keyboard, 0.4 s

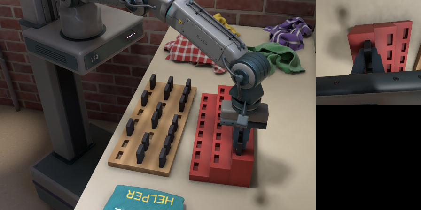R 195 689 721, 0 100 0, -98 0 19, 11. Base. Camera 821, -2 61 79, 100 3 0

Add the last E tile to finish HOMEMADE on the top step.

> z19
